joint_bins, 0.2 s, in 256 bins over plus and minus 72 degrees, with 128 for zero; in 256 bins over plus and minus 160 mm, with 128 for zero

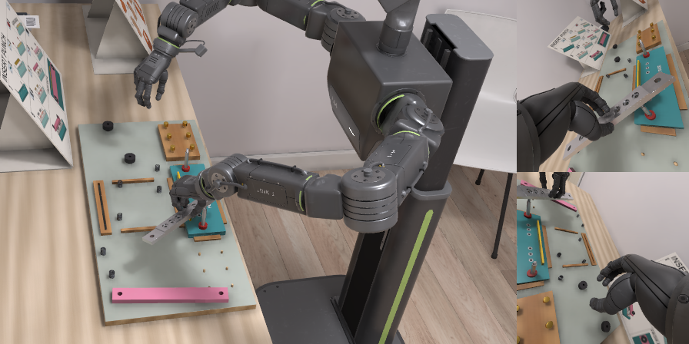R joints 90 61 -90 108 85 -54 9, 535 -202 173, 0 0 -100, 77 64 0, 30, tips 12 18 104, 20 60 105, 5 60 105, -9 33 55, -18 33 50. L joints 107 52 -122 110 93 -29 3, 510 137 122, 2 -7 -100, -61 79 -6, 19, tips 12 -24 104, 19 -54 105, 5 -56 106, -9 -35 47, -18 -35 43. Torso joints 688. Base. Camera 827 1305 1208, -29 -73 -62, -96 26 14

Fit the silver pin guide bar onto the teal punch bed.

128 128 128 128 128 128 128 94 128 128 128 128 128 128 128 128 128 128 128 128 128 128 128 125 124 133 136 97 116 173 13 128 128 128 128 128 128 128 128 128 128 128 128 128 128 128 128 128 128 128
